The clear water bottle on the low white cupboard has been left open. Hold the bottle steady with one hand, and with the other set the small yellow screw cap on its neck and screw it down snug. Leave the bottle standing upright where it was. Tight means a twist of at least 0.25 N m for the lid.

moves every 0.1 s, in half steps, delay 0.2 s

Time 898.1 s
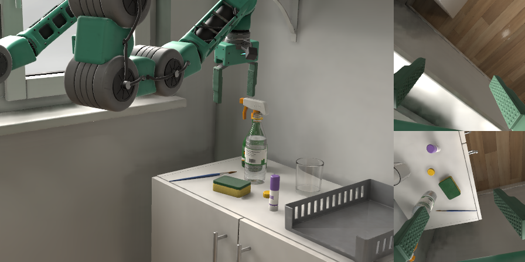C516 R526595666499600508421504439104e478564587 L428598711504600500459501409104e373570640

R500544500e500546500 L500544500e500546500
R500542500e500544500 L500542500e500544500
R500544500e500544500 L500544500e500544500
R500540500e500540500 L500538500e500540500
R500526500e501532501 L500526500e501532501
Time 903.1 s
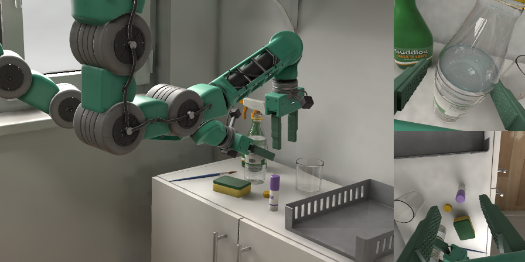C516 R559622651506600506434508425060e488583585 L552646718573544553559500419095e420597650

L500502500500500500467
L500500500
hold
hold
hold
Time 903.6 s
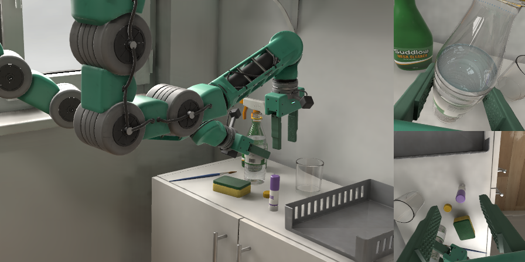C516 R559622651506600506434508425060e488583585 L552646718573544553559500419063e420597650

hold
hold
hold
hold
R500518524499500501497 L500484500
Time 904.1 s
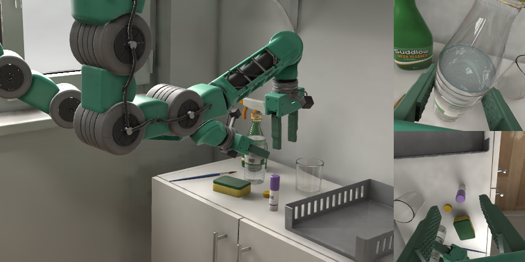C516 R559622651506600506434508425060e488583585 L552646718573544553559500419060e420597650

R501538550497500503495 L499468499
R501552571497498503500 L497448500
R501556582497498503500 L488440495
R499564582497500503500 L468456482
R494568578497500503497 L447476469
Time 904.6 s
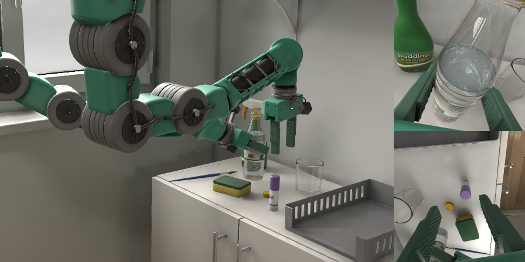C516 R559628658504600504434506425060e492583591 L551643717572544553559500419060e419598649

R488574570497500503500 L434492462
R483574560 L434494462
R483566549500500500500 L437496465
R486552536 L440498465
R491530522 L450498471
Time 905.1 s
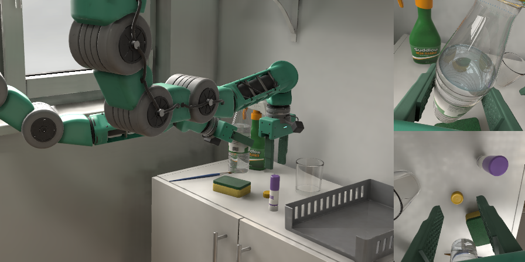C516 R557646677500600499434500425052e498581605 L539635710573544553559500419060e403609642

L464496481
L480496490
hold
hold
hold
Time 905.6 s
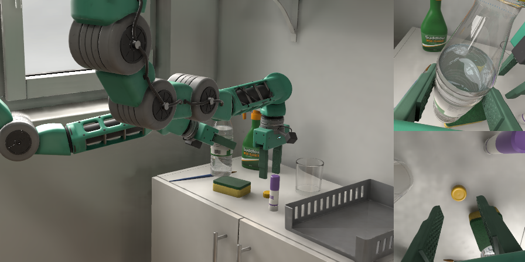C516 R554655684500600500434500425052e498581609 L526636703573544553559500419060e391615637

hold
hold
R501516501500500500497
R500534500500500500494
R497548500
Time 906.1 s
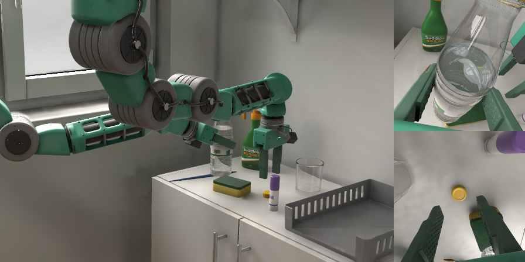C516 R555655684500600500434500425052e498581609 L526635703573544553559500419060e391615637

R499552501
R501546501
R501536501501500501494
R501526501
R500520500
